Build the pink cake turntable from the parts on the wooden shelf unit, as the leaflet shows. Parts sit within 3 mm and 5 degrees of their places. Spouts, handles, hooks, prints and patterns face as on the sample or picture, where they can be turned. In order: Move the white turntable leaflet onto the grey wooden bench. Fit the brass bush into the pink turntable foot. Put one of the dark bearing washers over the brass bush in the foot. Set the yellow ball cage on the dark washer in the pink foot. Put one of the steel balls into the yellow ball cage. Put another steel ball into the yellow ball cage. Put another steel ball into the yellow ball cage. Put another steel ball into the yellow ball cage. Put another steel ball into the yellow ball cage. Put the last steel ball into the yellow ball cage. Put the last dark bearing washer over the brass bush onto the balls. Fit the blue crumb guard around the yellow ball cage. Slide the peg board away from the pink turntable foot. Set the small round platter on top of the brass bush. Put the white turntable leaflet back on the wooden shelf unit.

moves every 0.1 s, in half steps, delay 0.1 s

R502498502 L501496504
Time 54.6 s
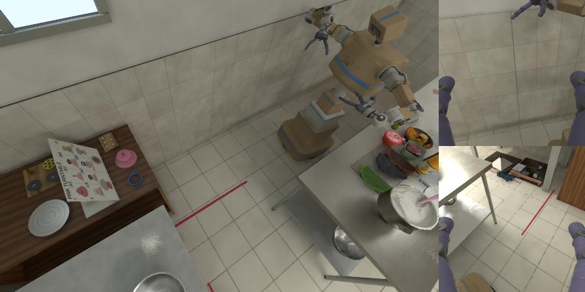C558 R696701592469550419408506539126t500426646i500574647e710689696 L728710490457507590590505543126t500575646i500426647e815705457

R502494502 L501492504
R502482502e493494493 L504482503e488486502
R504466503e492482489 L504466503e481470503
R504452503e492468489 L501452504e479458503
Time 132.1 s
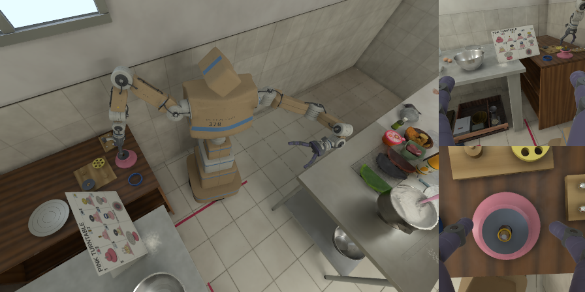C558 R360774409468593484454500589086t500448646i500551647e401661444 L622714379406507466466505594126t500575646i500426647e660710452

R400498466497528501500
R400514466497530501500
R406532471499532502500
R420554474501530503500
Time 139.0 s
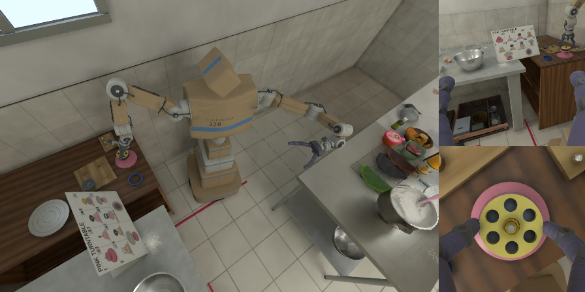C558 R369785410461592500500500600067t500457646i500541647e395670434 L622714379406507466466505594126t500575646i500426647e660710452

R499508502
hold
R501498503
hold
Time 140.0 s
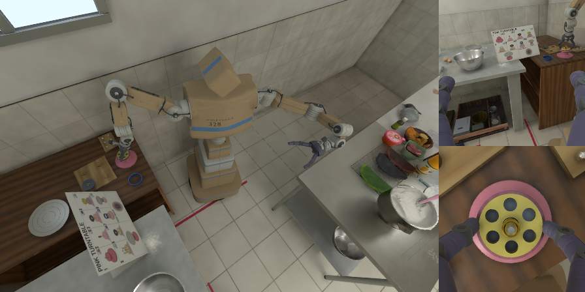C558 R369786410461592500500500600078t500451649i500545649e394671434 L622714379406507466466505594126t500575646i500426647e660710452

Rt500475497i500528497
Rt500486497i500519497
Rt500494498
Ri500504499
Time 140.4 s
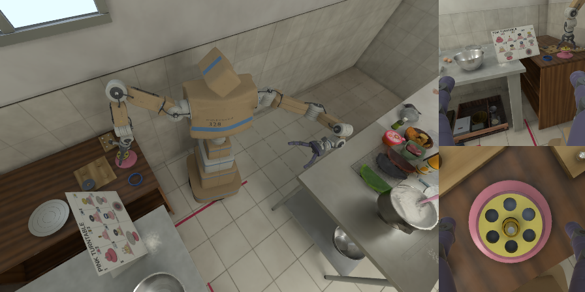C558 R369786410461592500500500600126t500427646i500573647e394671434 L622714379406507466466505594126t500575646i500426647e660710452

Rt500498500
R499490502t500512500i500489500
R499478502i500488500
R496464505i500490499
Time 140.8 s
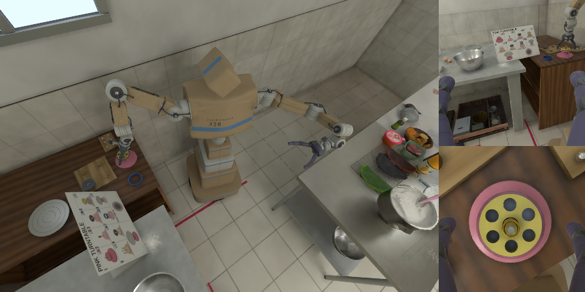C558 R369785410461592500500500600113t500436647i500564647e395670434 L622714379406507466466505594126t500575646i500426647e660710452

R492456512500498500500t500507499i500490499
R479464522499496502500t500506500i500489500
R466480537499494502500t500506500i500488500
R456494546500492500500t500506500i500488500e503500546
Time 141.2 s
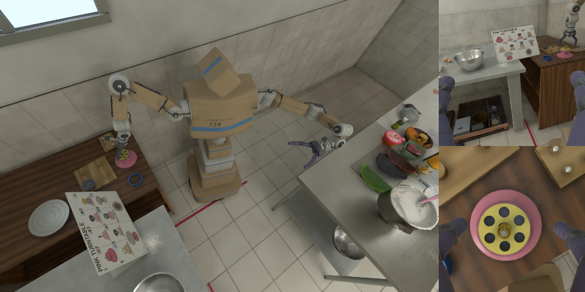C558 R365778414460592499497500600092t500444646i500552647e398664440 L622714379406507466466505594126t500575646i500426647e660710452

R450498550500492500500t500507499i500488495
R453502549499492502500t500507500i500488490
R455502550499492502500t500508500i500487485
R455510548499492502500t500508497i500489489
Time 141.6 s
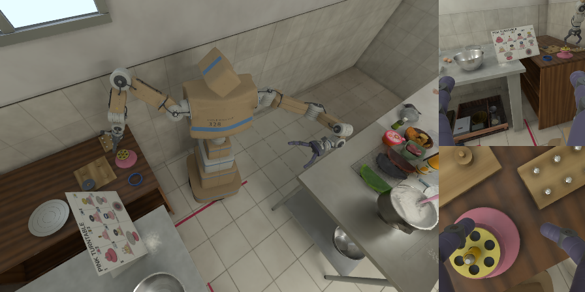C558 R355779424460592496491500600067t500452646i500535637e399666449 L622714379406507466466505594126t500575646i500426647e660710452

R456520546499492502500t500508493i500490493
R460532541500492500500t500508490i500490498
R466542537500494500500t500512487i500489499
R473544528t500511491i500495500
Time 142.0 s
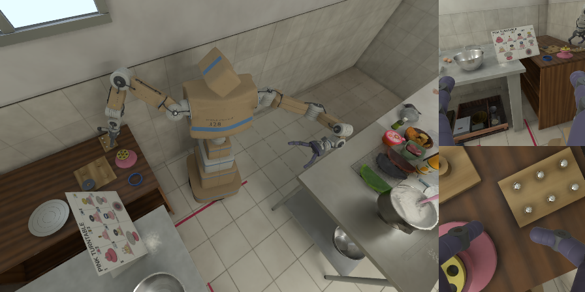C558 R346785433460592494486500599042t500465636i500523631e395672453 L622714379406507466466505594126t500575646i500426647e660710452

R479542524499498502500t500508495i500495500
R483536517499498502500t500505498
R488528515t500505499
R492518510500498500500t500505500
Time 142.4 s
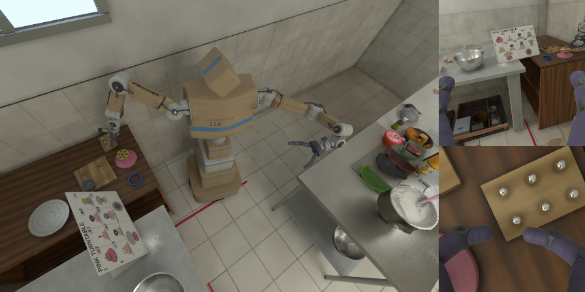C558 R342793436460591493484500599028t500474630i500518631e392679454 L622714379406507466466505594126t500575646i500426647e660710452

Rt500503499i500499499
R499500504t500504499i500496498
Rt500500499i500499500
Rt500502500i500497499
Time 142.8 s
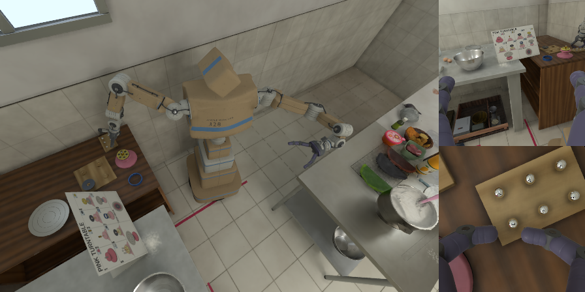C558 R342795437460591493484500599021t500478629i500516630e391680454 L622714379406507466466505594126t500575646i500426647e660710452

R497506501t500502501i500504501
R492522504499502502500t500502501
R490532503
R493532502
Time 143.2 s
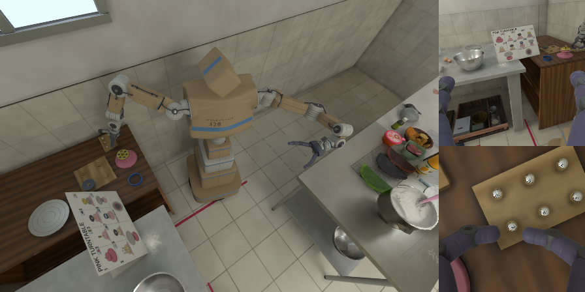C558 R340799437460591493484500599023t500480630i500519630e389683453 L622714379406507466466505594126t500575646i500426647e660710452

R497522501
R501508503
hold
hold
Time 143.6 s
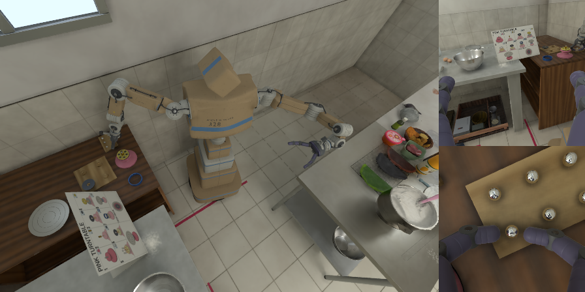C558 R340802437459591493484500599023t500480630i500520630e388686452 L622714379406507466466505594126t500575646i500426647e660710452

hold
Rt500505500i500495500
hold
Rt500505500i500495500
Rt500503500i500495500
Rt500502500i500495500
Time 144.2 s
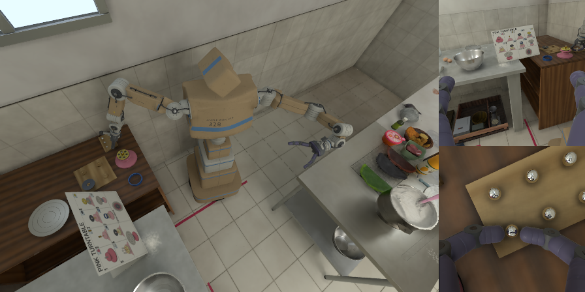C558 R340802437459591493484500599013t500485630i500515630e388686452 L622714379406507466466505594126t500575646i500426647e660710452

Rt500503500i500495500
Rt500503500i500495500
Rt500500499i500499499
Rt500501498i500495497
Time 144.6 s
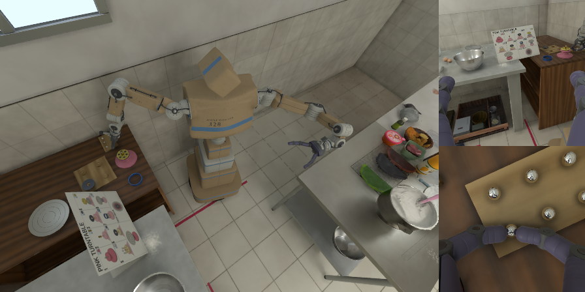C558 R340802437459591493484500599008t500487631i500512632e388686452 L622714379406507466466505594126t500575646i500426647e660710452

Rt500504496i500492494
R500494500t500505497i500491495
R503474497500498500500t500506497e509480512
R506448494501494498500
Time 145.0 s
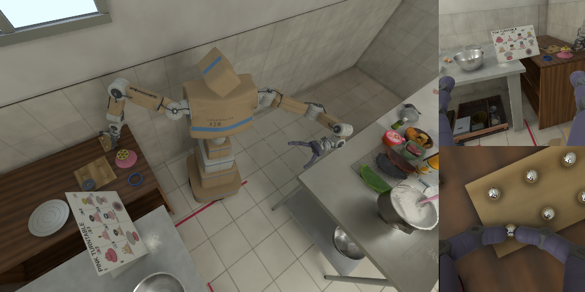C558 R340801437459591493484500599008t500486630i500511630e389684453 L622714379406507466466505594126t500575646i500426647e660710452

R517424483501486498500
R526412469501480498500i500490495
R537416456501476496500
R546428444501472496500
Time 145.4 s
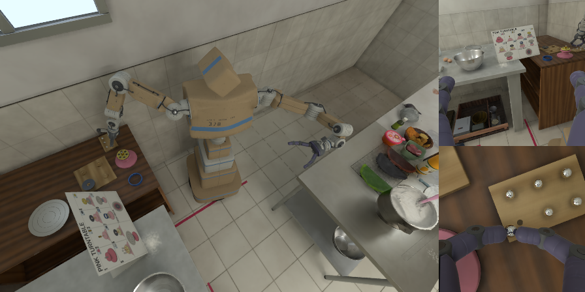C558 R344786432461592490474499596008t500487630i500511631e396671453 L622714379406507466466505594126t500575646i500426647e660710452

R552452432501472496500
R559476424501474496500e514476479
R561494420499476496500
R559504425499476496500
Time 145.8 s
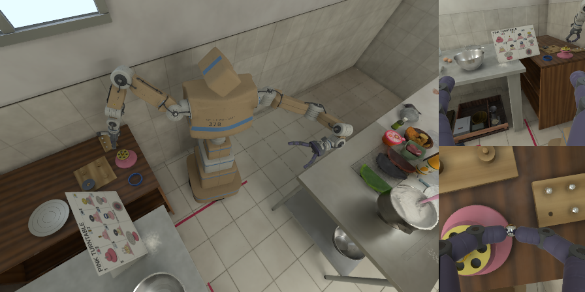C558 R356778416466593484455499590008t500486630i500511631e399664449 L622714379406507466466505594126t500575646i500426647e660710452

R547512440499480497500
R534518459499484497500
R518512481
R506504494
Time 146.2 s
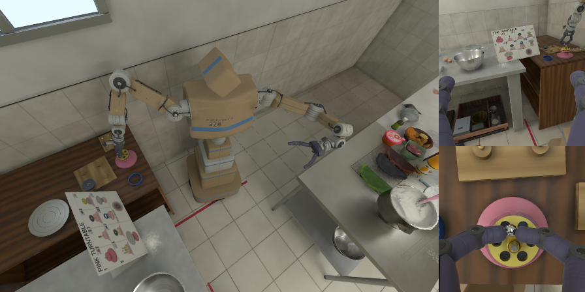C558 R365781405470593480444500583008t500486630i500511631e397666444 L622714379406507466466505594126t500575646i500426647e660710452

hold
hold
R498512506500498500500
R497526508
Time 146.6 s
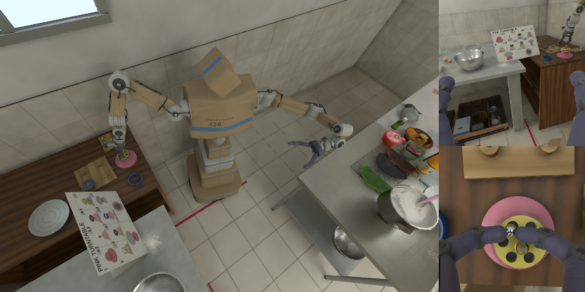C558 R365782405470593480444500583008t500486630i500511631e397667444 L622714379406507466466505594126t500575646i500426647e660710452

R498530506
R499524504
R499512502
hold
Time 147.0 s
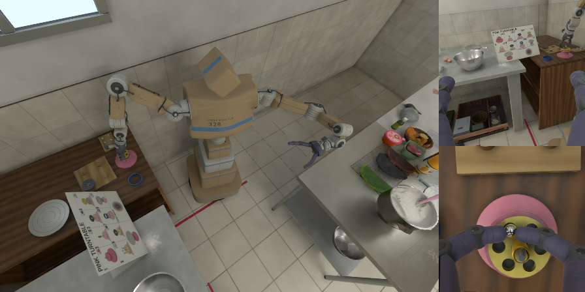C558 R365787405470593480443500582008t500486630i500511631e394671442 L622714379406507466466505594126t500575646i500426647e660710452

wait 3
Rt500503498i500495497
Rt500499500i500499500
Rt500498500i500502500
Rt500496500i500505500
Rt500495500i500507500
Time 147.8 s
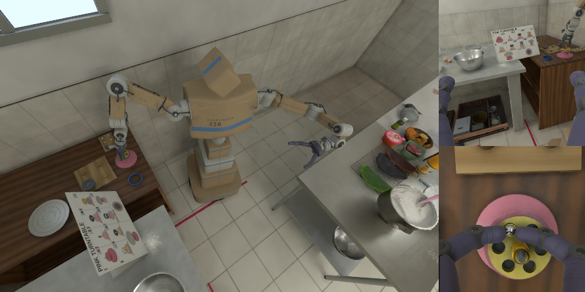C558 R365787405470593480443500582010t500485630i500511631e394671442 L622714379406507466466505594126t500575646i500426647e660710452

Rt500497500
hold
hold
hold
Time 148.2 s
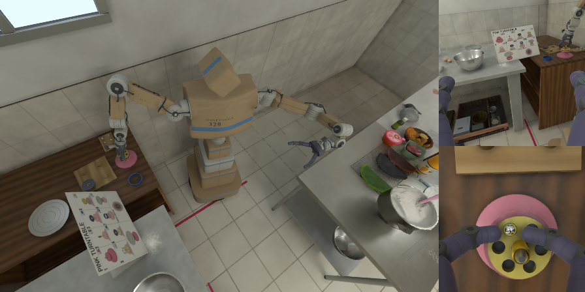C558 R365787405470593480443500582020t500481630i500518631e394671442 L622714379406507466466505594126t500575646i500426647e660710452

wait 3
R497484503500502500500
R494458506500506500500
R477450522499514502500
R452462540499524504500
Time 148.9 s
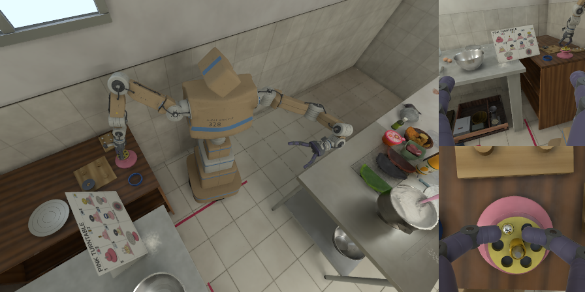C558 R363781407469593481447500585020t500481630i500518631e397666444 L622714379406507466466505594126t500575646i500426647e660710452

R429478557499532504500
R418490564499534504500
R418504564499534504500
R421518559498536506500
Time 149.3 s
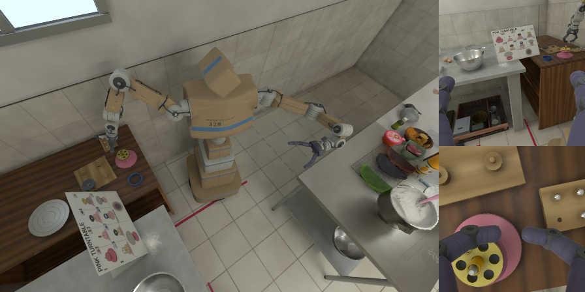C558 R347779419463592488468500595020t500481630i500518631e397667447 L622714379406507466466505594126t500575646i500426647e660710452

R429534555500536506500
R441554547500534506500
R455562537501530504500
R468554525499524504500e474556491
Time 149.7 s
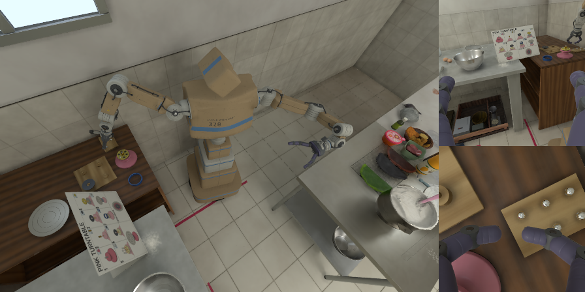C558 R334789429459591497492500600020t500481630i500518631e390678445 L622714379406507466466505594126t500575646i500426647e660710452

R481538517499516504500
R493516508
hold
hold
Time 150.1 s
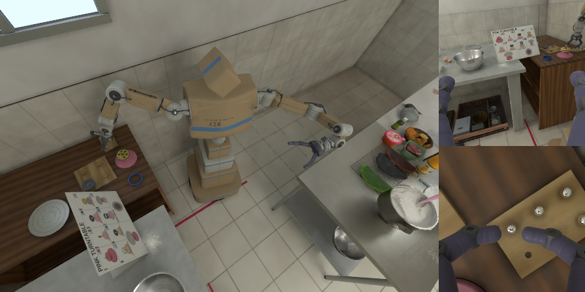C558 R331794431457590500499500600020t500481630i500518631e388683445 L622714379406507466466505594126t500575646i500426647e660710452

hold
R501498503
R501502503500502500500t500499500i500502500
R501516503
R500530500
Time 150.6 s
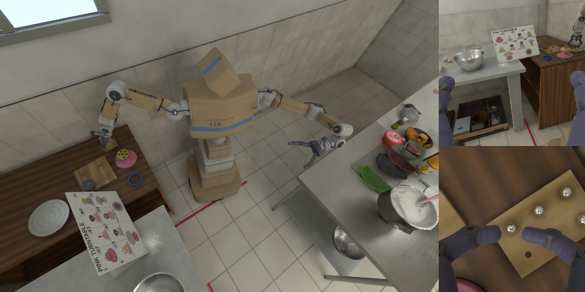C558 R331795431457590500500500600021t500481630i500519631e388685444 L622714379406507466466505594126t500575646i500426647e660710452

R500534500
R499528502
R501516503
hold
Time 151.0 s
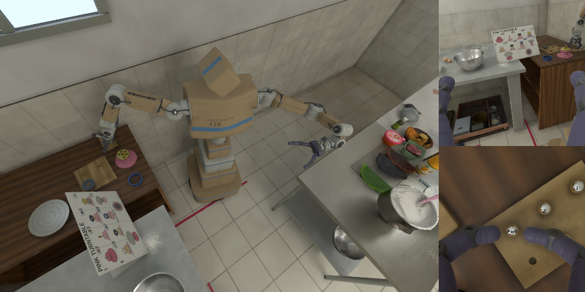C558 R331802430457590500500500600023t500480630i500520631e386689442 L622714379406507466466505594126t500575646i500426647e660710452

hold
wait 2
Rt500506500i500494500
hold
hold
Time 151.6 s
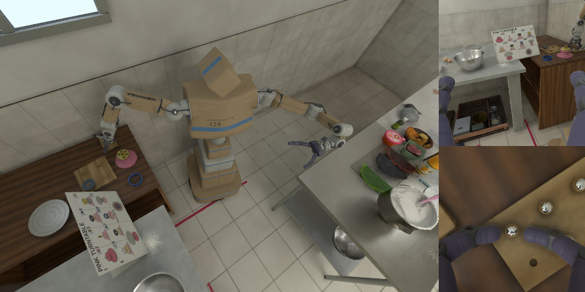C558 R331802430457590500500500600017t500483630i500517631e386689442 L622714379406507466466505594126t500575646i500426647e660710452

Rt500503500i500494499
Ri500494499
Rt500503500i500495500
Rt500499499i500498499
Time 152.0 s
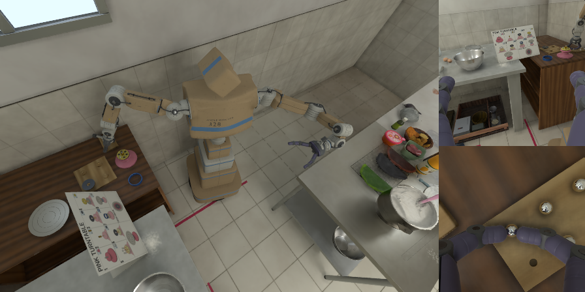C558 R331802431457590500500500600008t500487630i500512631e386689442 L622714379406507466466505594126t500575646i500426647e660710452

Rt500502498i500495497
R499494502t500503497i500493495
R504476501500502500500t500505497i500492496
R509452499500506500500t500506497
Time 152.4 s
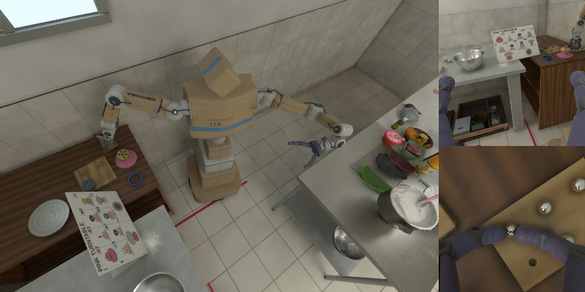C558 R331801430457590500500500600008t500486630i500511631e387688442 L622714379406507466466505594126t500575646i500426647e660710452

R522430493501514498500i500491495
R533418486499520496500
R545420480499524496500i500490495e526442511
R556426473499528496500
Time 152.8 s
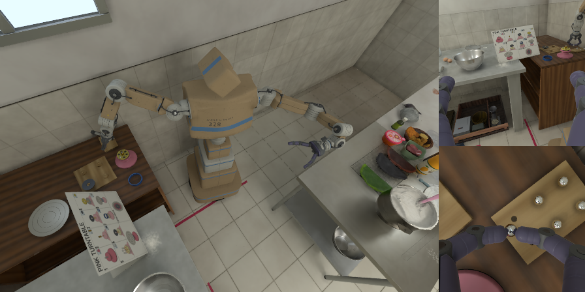C558 R336787428459591504511500599008t500487630i500511631e391676445 L622714379406507466466505594126t500575646i500426647e660710452

R571446468498528495500
R580468465498528493500
R584488462500528494500
R579502463499526496500
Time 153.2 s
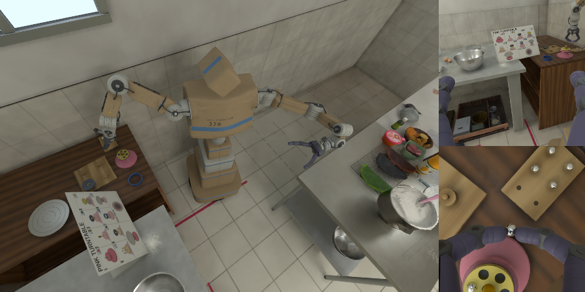C558 R351777421463592511530501595008t500486630i500511631e395670442 L622714379406507466466505594126t500575646i500426647e660710452

R565514472499520496500
R545518482499516496500
R524512492
hold
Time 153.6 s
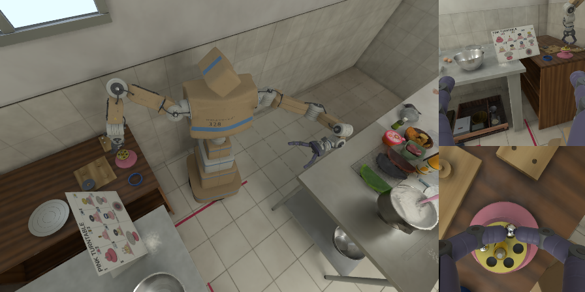C558 R364780416467593516543500590008t500486630i500511631e393672437 L622714379406507466466505594126t500575646i500426647e660710452

R502500501
hold
R499500502
R500512500
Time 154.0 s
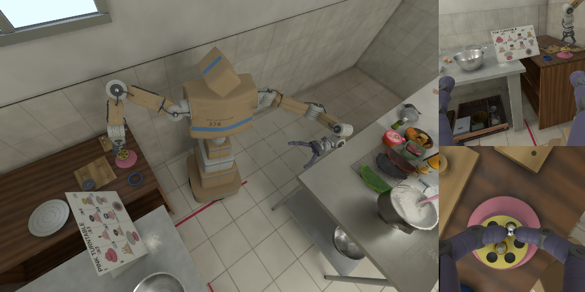C558 R364781415468593516543500590008t500486630i500511631e393672437 L622714379406507466466505594126t500575646i500426647e660710452

R500526500
R502530501
R501526503
hold
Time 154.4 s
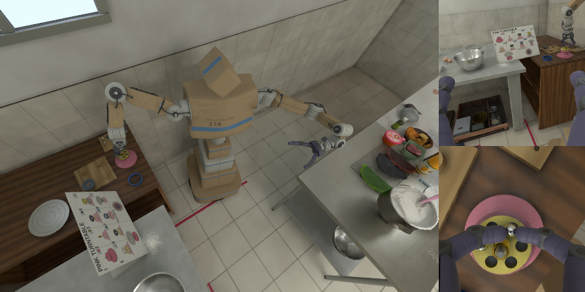C558 R364786415468593516543500590008t500486630i500511631e391676435 L622714379406507466466505594126t500575646i500426647e660710452

R501502503
hold
hold
Rt500505498i500493496
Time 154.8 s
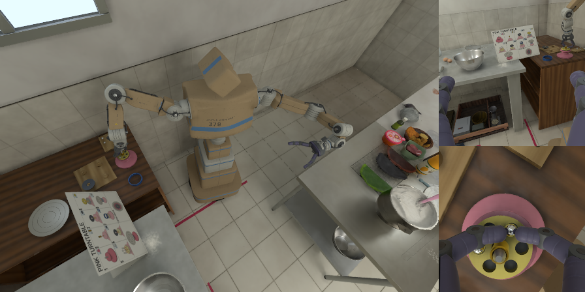C558 R364787415468593516543500590008t500486630i500511631e391677434 L622714379406507466466505594126t500575646i500426647e660710452

Rt500502499i500497499
Rt500499500i500501500
Rt500496500i500503500
Rt500494500i500506500
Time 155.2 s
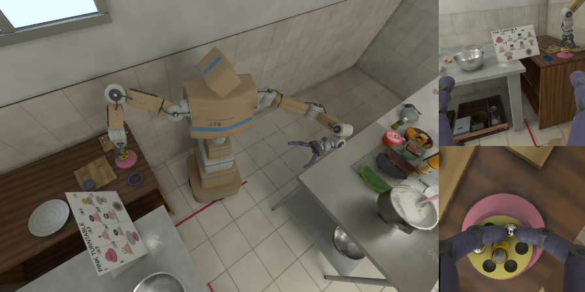C558 R364787415468593516543500590009t500486630i500511631e391677434 L622714379406507466466505594126t500575646i500426647e660710452

Rt500496500i500507500
hold
hold
hold
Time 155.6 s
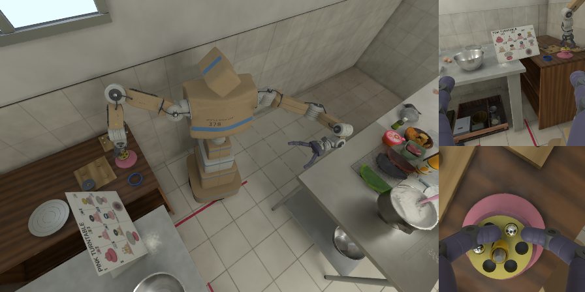C558 R364787415468593516543500590020t500481630i500518631e391677434 L622714379406507466466505594126t500575646i500426647e660710452

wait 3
R499492502
R496472505500498500500
R489452513500494500500
R468454537499484502500
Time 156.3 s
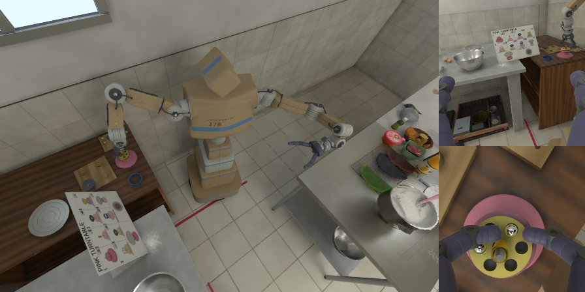C558 R364784415467593516542500591021t500481630i500518631e393673437 L622714379406507466466505594126t500575646i500426647e660710452

R444468561499476502500
R429484574499474502500
R426494577499474502500e508500560
R426508576501472504500
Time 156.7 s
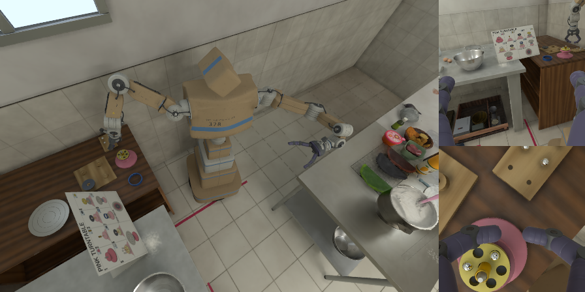C558 R352779427464593510528500596021t500481630i500519631e396669448 L622714379406507466466505594126t500575646i500426647e660710452

R429524574501472504500
R441544564501472504500
R451560553501474504500
R465560538501478504500
